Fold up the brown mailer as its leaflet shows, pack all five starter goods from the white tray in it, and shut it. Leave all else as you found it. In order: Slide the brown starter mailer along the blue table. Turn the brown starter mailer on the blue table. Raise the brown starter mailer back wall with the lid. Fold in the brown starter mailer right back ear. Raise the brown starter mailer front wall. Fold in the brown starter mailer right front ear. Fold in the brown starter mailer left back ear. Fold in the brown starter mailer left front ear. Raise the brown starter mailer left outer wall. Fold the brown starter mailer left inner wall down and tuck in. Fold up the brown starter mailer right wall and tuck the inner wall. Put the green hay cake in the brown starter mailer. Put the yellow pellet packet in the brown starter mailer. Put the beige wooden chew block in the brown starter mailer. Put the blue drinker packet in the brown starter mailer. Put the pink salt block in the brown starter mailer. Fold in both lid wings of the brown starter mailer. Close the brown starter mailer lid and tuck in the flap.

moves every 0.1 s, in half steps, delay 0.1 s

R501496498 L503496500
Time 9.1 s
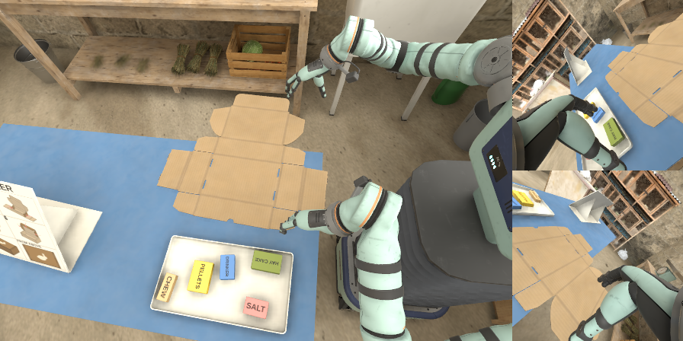C561 R526650393500600500400500509081t513490603i518589604m503590605e598649426 L519657296500600500600500491081t513510603i518411604m503410605e553644227

B502496499
B508485497
L500498503 B515471494
B521460492
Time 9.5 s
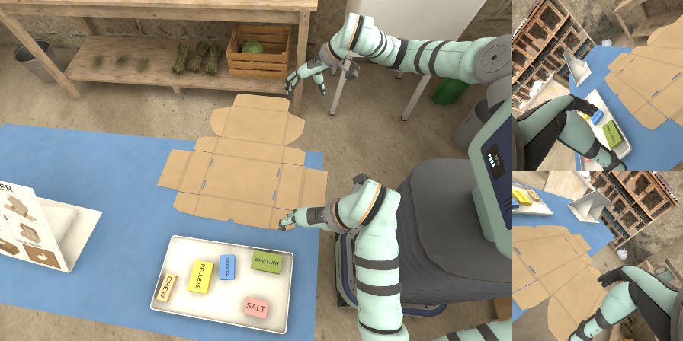C561 R525649398500600501400500510081t513490603i518589604m503590605e596649433 L517656302500600501599500490081t513510603i518411604m503410605e550644235

B524454491
L500498507 B524454490
B520460491
B515472494
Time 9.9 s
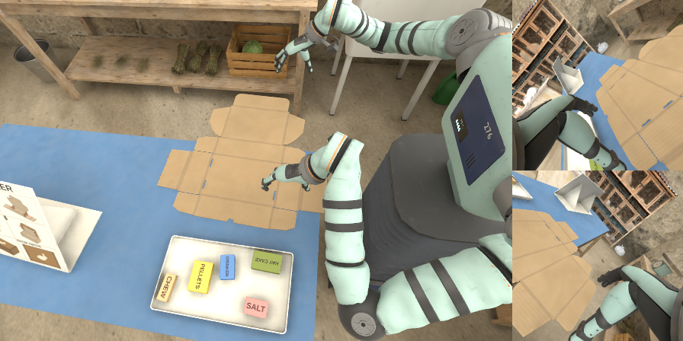C561 R518651426501600499401501513081t513490603i518589604m503590605e592649454 L508657329501600499599499487081t513510603i518411604m503410605e540644257

R510488483 B507486497
hold
hold
hold
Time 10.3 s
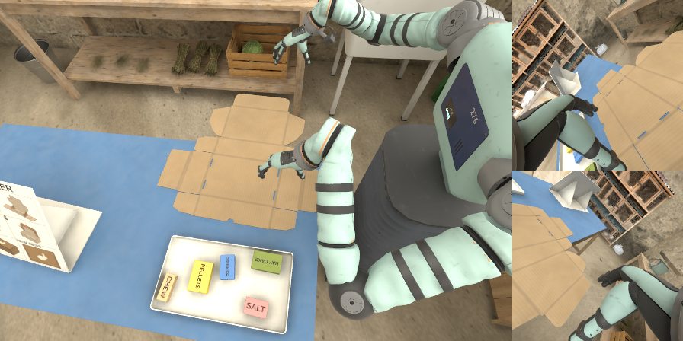C561 R518649427500600500401500513081t513490603i518589604m503590605e591648458 L508656331500600500599500487081t513510603i518411604m503410605e538644260

hold
hold
hold
hold
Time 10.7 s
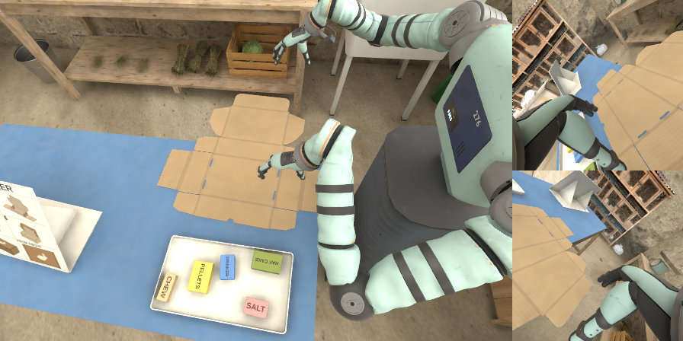C561 R518650429500600500401500513081t513490603i518589604m503590605e591649458 L507657332500600500599500487081t513510603i518411604m503410605e538644261

hold
hold
hold
R501488498e511452528 L502488501e491462486
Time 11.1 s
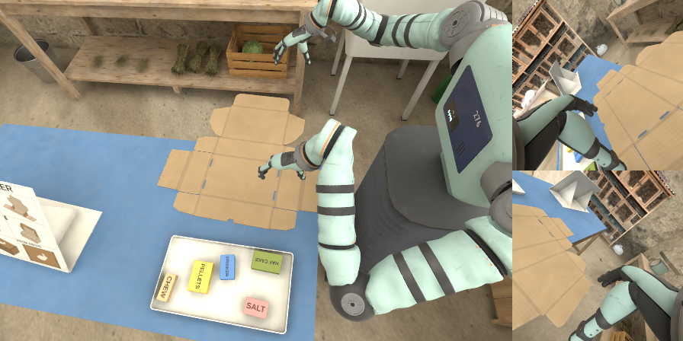C561 R518650428500600500401500513081t513490603i518589604m503590605e591649458 L507657332500600500599500487081t513510603i518411604m503410605e538644261

R501472498e529382559 L503472500e483406470
R506456499e534344558 L504456498e487376468
R506450499499500502500e529350539 L505452496502500501500e495380476
R504458498e519376522 L505458496e501398486
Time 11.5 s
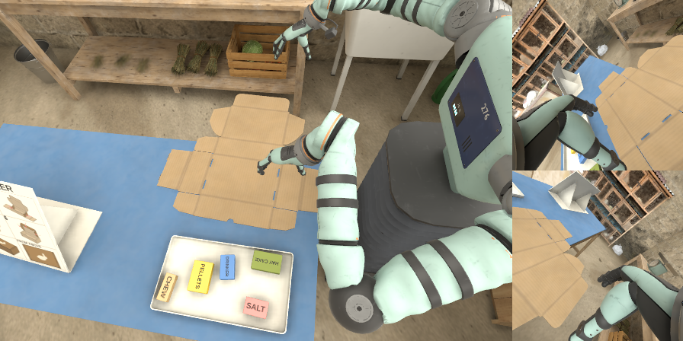C561 R518642428500600500401500513081t513490603i518589604m503590605e597619469 L507649332499600500599501487081t513510603i518411604m503410605e535620255

R500474500e512408511 L500474497501500498500e499422492
R497492500e505444506 Le498452496
Re500478503
hold
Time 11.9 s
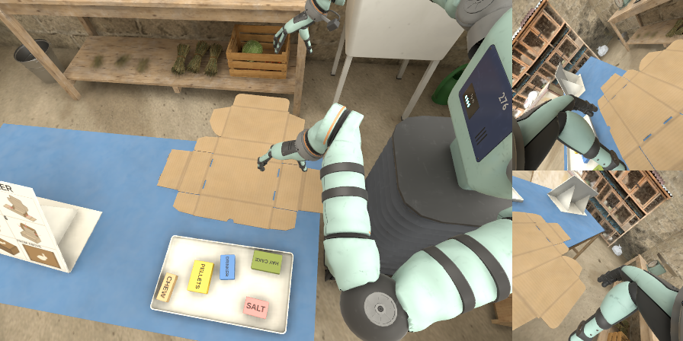C561 R518640428500600500401500513081t513490603i518589604m503590605e599606471 L507646332500600500599500487081t513510603i518411604m503410605e535609254

R504496498500500500500
hold
R502504487498498499500 L496504499497504500500
R497532450492494497500 L466530502490514500500
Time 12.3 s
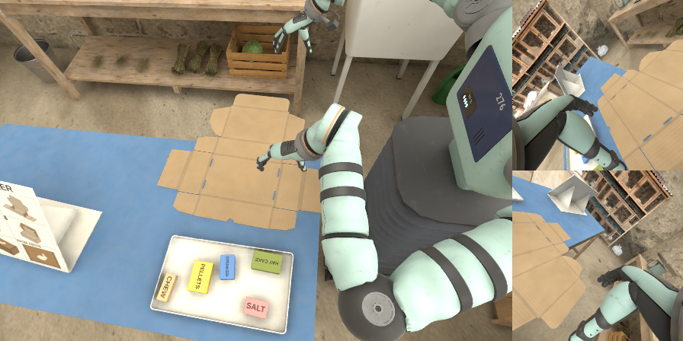C561 R518640427501600499401501513081t513490603i518589604m503590605e599606471 L507647332500600499599500485081t513510603i518411604m503410605e535609254

R492558417489490494500 L439554505484522501500
R489568404486488495500 L429564505480526503500
R490568403486488495500 L429564505482528504500
R494568404486488495500 L431562506482528504500
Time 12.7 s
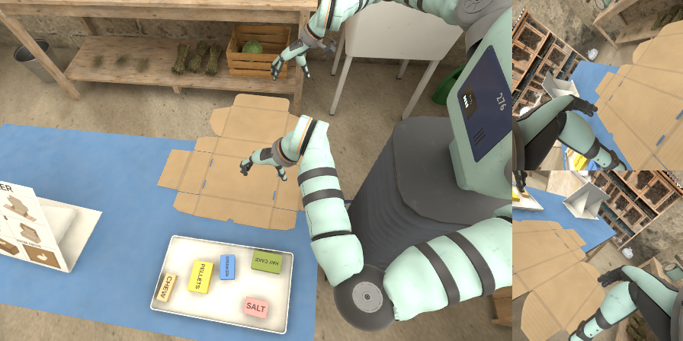C561 R516655408505599490400506504081t513490603i518589604m503590605e589620464 L492660333498599486595497468081t513510603i518411604m503410605e535617259

R494566404486488495500 L434562506482528504500
R493568405485488494500 L434562506482528504500
R493568405484488495500 L431562506482526504500
R492568404485488496500 L431564506482526504500
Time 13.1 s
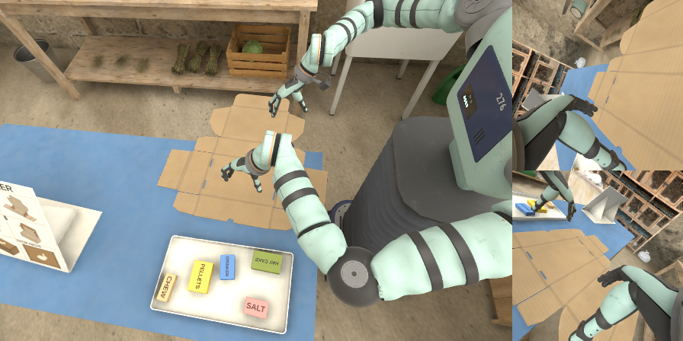C561 R514670387511597480401510494081t513490603i518589604m503590605e581634453 L476674334493596473586492450081t513510603i518411604m503410605e534621268

R492570407486488495500 L435562507482526504500
R494568414486488495500 L444560505485524504500
R495566429490490497500 L458556503489518504500
R498564456493494500500 L479552502495510504500
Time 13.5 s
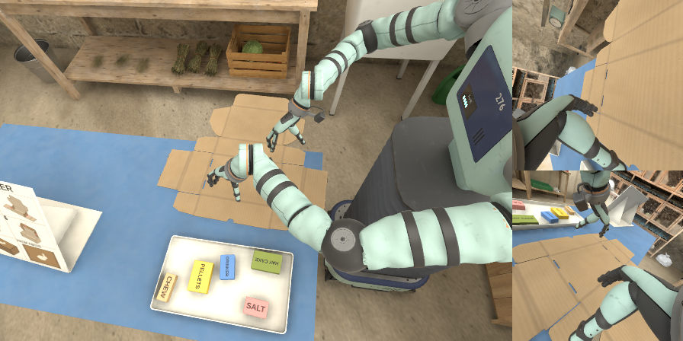C561 R512686368517595473402514485081t513490603i518589604m503590605e577644440 L463688335486592464577487438081t513510603i518411604m503410605e534625282

R500552480 L496542499
R502528497 L503522500
R502506501
hold
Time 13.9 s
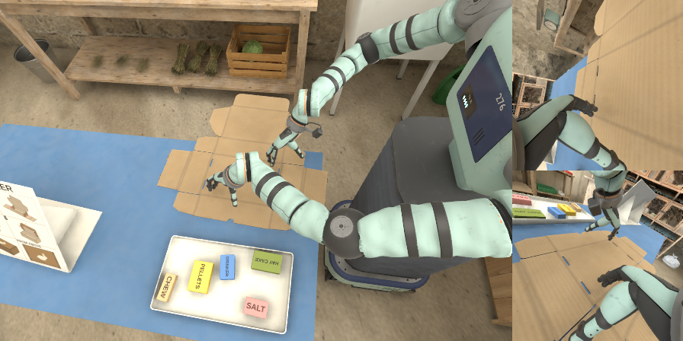C561 R512694365517594472402513483081t513490603i518589604m503590605e578648436 L463694335485592463576487436081t513510603i518411604m503410605e535627285

hold
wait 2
R503494500 L504494498
R503492500
L504494498
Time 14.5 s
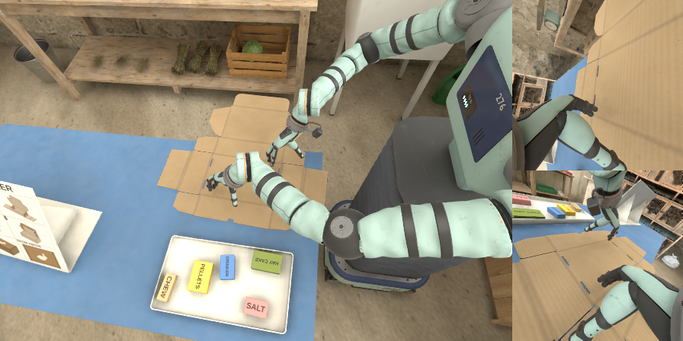C561 R512693366517594471402513484081t513490603i518589604m503590605e578648437 L463694335485592463576487436081t513510603i518411604m503410605e535627285

hold
hold
R501500498 L503500500
R501512498 L502512501498500499500
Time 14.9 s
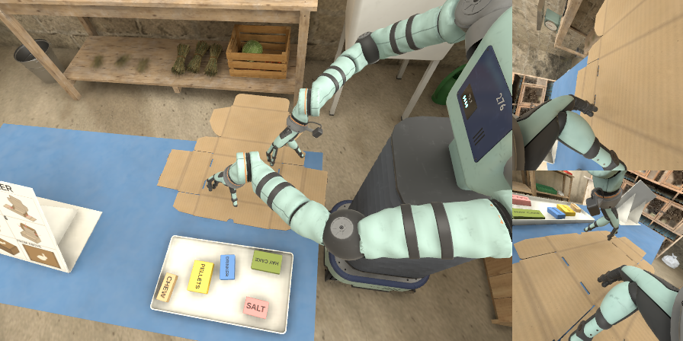C561 R512693365517594472402513484081t513490603i518589604m503590605e578648437 L463694335485592463576487436081t513510603i518411604m503410605e535627285

R500526500 L502524501
R502524501 L503522502
R502514501 L503514500
R503506500
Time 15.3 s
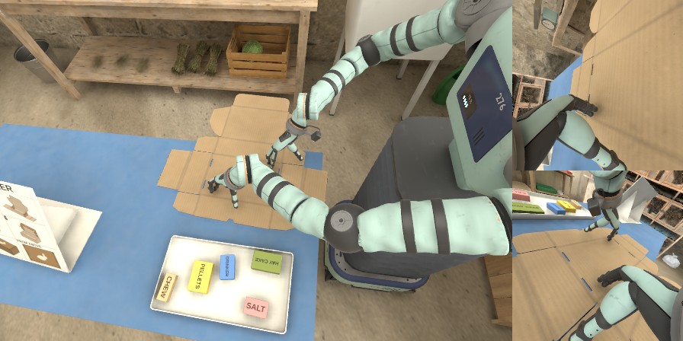C561 R512698366517594471402512484081t513490603i518589604m504589605e579650435 L463699335485592463576487437081t513510603i517411604m503410605e536629289

hold
R501504498500500497500
R501504498 L501500498
Rm499500501
L502504497
R504502501 L504508495500502500500i502500500
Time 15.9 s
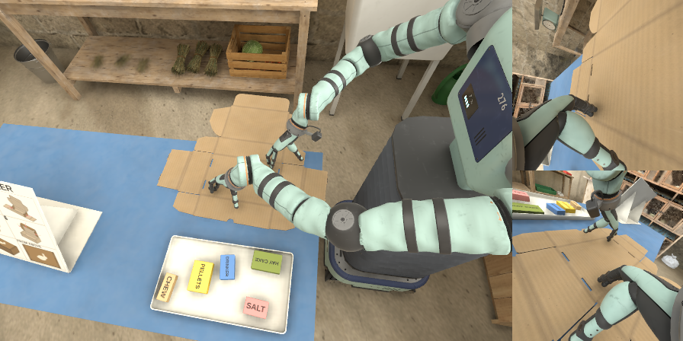C561 R512698366516594471402512484081t513490603i518589604m504590605e579650435 L463699336485592463576487436081t513510603i517411604m503410605e536629289

R511502508m498500501 L516508492500504497500e499500484
R517504518501498496500 L532506487500504497500
R525502533502496497500 L553504482501508496500i504504502
R535502546501496498500m497495501 L573504479499510494500i504507503
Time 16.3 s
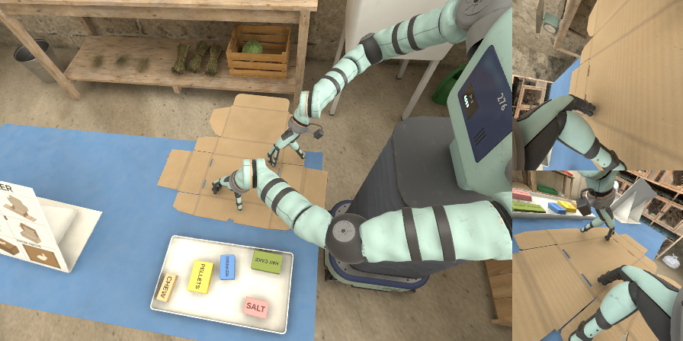C561 R515698370517594472402512482081t513490603i518589604m505593605e582649439 L469699333483592465574489433081t513510603i516406602m503409605e537630279

R537502550500496497500 L585502479499512494500
R536502552501496496500m497493501 L589502481500512493500i503509504m501502501
R530500550501496496500 L581504488500512493500i503509503
R523502542m496492502 L568504493498510493500i502509503e509500467
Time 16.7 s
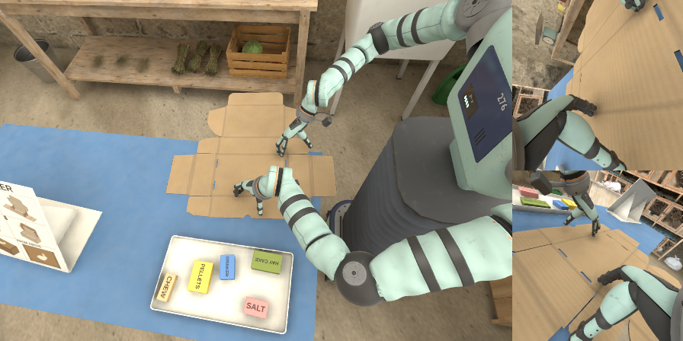C561 R522698380518594472403512478081t513490603i518589604m505592605e590646448 L486699331481593469567489427081t513510603i518409603m503410606e540633264

R514502525 L541504495i502508503
R507502510501500498500 L518506496
R502502504m496493501
hold
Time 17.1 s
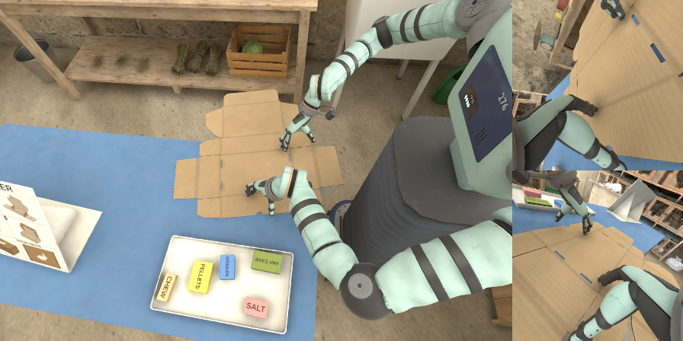C561 R523698383518594472403512477081t513490603i518589604m504591605e592645451 L491699330482593469565488425081t513510603i517411604m504411606e541632261

R500500503m495493501 L502506497i503506502
R502490504m496493501 L502498497
R505482504503500502500m496493501 L496490495496500499500
R511486498507494525500m498497500 L470474490492500504500
R516494495511488548500m502504499 L440462483486498512500i500502501
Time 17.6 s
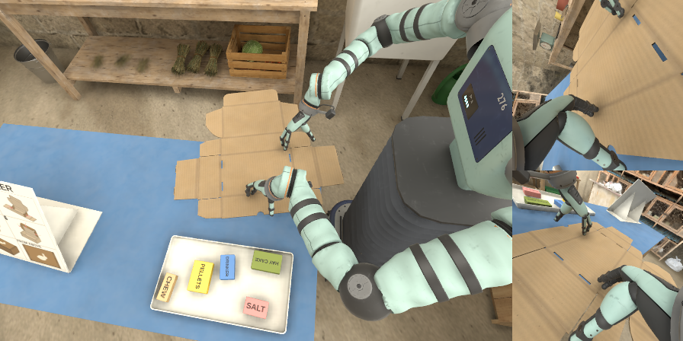C561 R523696383515595473403509477081t513490603i518589604m500584606e594645452 L490698330481593468565487425081t513511603i520416606m504411606e540631261

R522500494514486558500m503505499 L414472478483496520500i498496499
R522506494514488558500 L393492473479494524500i498494498
R512520494509492539500 L381502472478494526500
R504530495504496515500m501501500 L383506473480494527500
